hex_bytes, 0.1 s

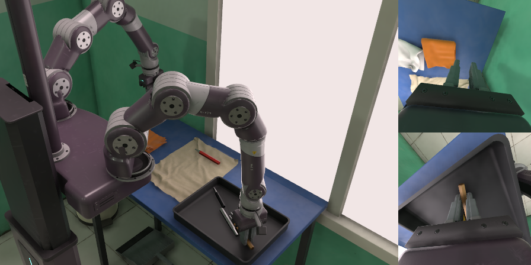R 164 1023 877, -1 100 0, -91 -1 -42, 13. L -175 878 1492, 4 100 6, 68 -8 73, 25. Base. Camera 1041, 1 58 82, 100 -1 0

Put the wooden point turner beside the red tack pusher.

8097FD7B4800800800EDC800800800800800800BBE800800800
